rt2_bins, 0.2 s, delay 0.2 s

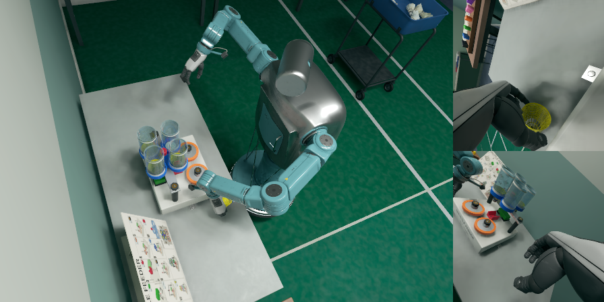R 435 -297 302, 0 -1 -100, 96 28 -1, 42, tips 15 18 125, 21 76 125, 4 75 125. L 479 215 39, -44 -29 -85, -2 -94 33, 46, tips 15 -5 124, 15 -88 125, 6 -44 74. Base. Camera 821 619 1330, -31 -43 -85, -91 40 13

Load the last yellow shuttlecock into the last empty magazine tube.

0 128 128 128 128 128 128 142 128 128 128 128 128 128 128 128 128 128 128 128 128 128 128 149 128 127 128 128 130 128 128 128 129 128 128 128
